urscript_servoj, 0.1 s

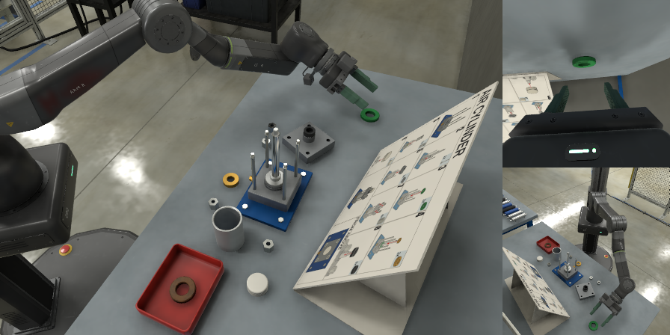R joints -16 85 30 -73 52 -79, 940 53 64, 65 -60 -47, 68 73 0, 68. Torso joints 442. Base. Camera 501 -616 660, 12 64 -76, 97 -23 -4
servoj([-0.2747, 1.4829, 0.5194, -1.2775, 0.9112, -1.3718])
rq_move(98)
set_torso([0.442])
set_base([0.000, 0.000, 0.0000])

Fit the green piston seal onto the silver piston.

servoj([-0.2711, 1.4999, 0.5301, -1.3110, 0.8922, -1.3388])
set_base([0.000, 0.000, -0.0005])
